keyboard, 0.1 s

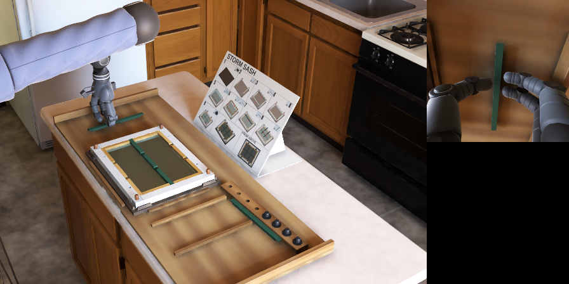R -391 1120 1861, 0 100 0, -56 0 83, 18, tips 0 -21 158, 15 20 161, -15 20 161. Base. Camera 1150, 0 54 84, 100 -1 0

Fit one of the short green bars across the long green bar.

> f3
